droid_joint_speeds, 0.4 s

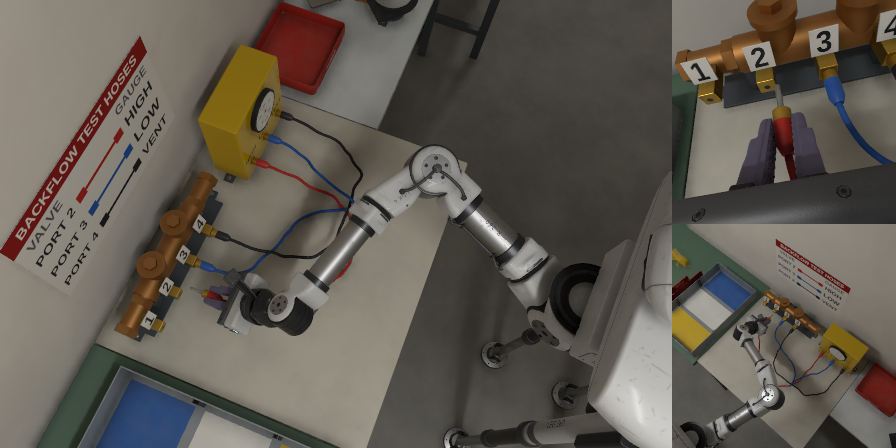R joints 22 106 -100 103 -130 68 89, 860 259 108, 79 9 -61, 11 -99 0, 16. Torso joints 620. Camera 527 421 1279, 15 -33 -93, -89 -46 3

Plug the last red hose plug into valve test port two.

[-0.14, -0.11, -0.09, -0.17, -0.10, -0.02, 0.03, 1.00, 0.000]
